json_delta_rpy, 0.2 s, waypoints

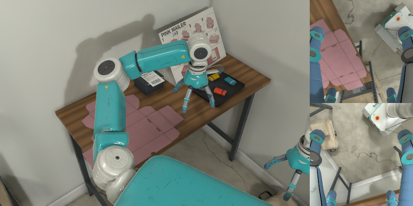R 327 -139 1096, 0 0 -100, 0 100 0, 126, tips 0 -73 123, 72 0 123, 0 72 123, -72 0 123. L 463 241 1118, 0 0 -100, 0 -100 0, 126, tips 0 73 123, 73 0 123, 0 -73 123, -73 0 123. Base. Camera -266 -37 1841, 61 37 -70, 51 -86 -1

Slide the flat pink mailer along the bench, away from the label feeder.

{"right": {"position": {"x": 1.0, "y": 0.1, "z": -0.3}}, "left": {"position": {"x": 0.6, "y": 0.0, "z": 0.1}}, "base": {"forward": 47.4, "left": -0.3, "turn_left": 0.5}}
